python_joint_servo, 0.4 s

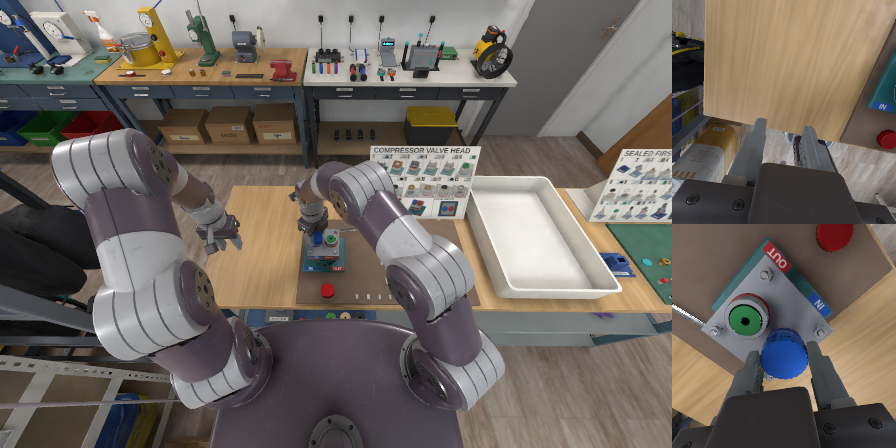R joints -33 44 26 69 0 41 158, 459 72 153, 0 0 -100, -82 57 0, 48. L joints 22 15 31 103 1 29 -20, 388 320 216, 2 0 -100, 4 -100 0, 37. Torso joints 856. Base. Head 0 55. Camera 14 2 861, 57 0 -82, 0 -100 0
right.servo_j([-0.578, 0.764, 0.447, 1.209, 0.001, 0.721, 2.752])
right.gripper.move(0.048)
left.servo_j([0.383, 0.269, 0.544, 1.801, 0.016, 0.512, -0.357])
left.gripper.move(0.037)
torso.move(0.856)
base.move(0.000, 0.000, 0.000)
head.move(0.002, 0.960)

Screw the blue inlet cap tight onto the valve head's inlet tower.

right.servo_j([-0.577, 0.773, 0.442, 1.201, 0.006, 0.734, 2.626])
right.gripper.move(0.063)
head.move(0.000, 0.960)
